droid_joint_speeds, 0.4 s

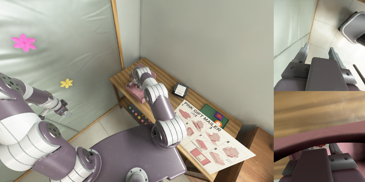R joints 1 77 14 51 -28 35 89, 593 -260 783, 10 -27 -96, -93 -38 1, 55. L joints 21 30 12 111 1 19 -82, 430 332 972, 13 4 -99, -86 -50 -13, 70. Torso joints 765. Base. Head -20 56. Camera 11 -24 1629, 52 -19 -83, -34 -94 0

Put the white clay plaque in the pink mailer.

[0.00, 0.02, -0.01, -0.02, 0.01, 0.01, -0.01, 0.19, 0.00, 0.00, 0.00, 0.00, 0.00, 0.00, 0.00, 0.25, 0.000, 0.000, 0.000, 0.000, 0.00, 0.00]
